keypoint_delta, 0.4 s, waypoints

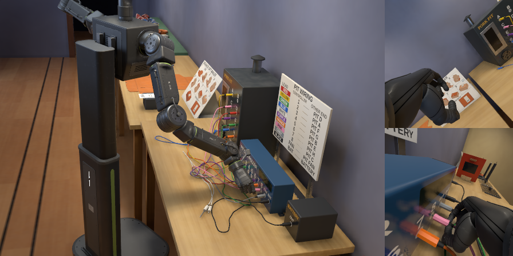R 304 958 1461, 44 90 1, 22 -10 -97, 0, tips 13 29 89, 16 46 91, 6 38 53, -9 36 48, -18 35 43. L -218 640 2286, 33 94 8, -92 34 -21, 13, tips 14 -22 90, 14 -58 92, 5 -37 62, -8 -34 55, -18 -33 50. Base. Camera 994, 2 42 91, 100 -5 0

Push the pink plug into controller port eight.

R513501478489493548487502557t504514493i503486491m500500500r500501499l501499501 L501500500495502499504499501t500500500i500500500m500500500r500500500l500500500 B500500500
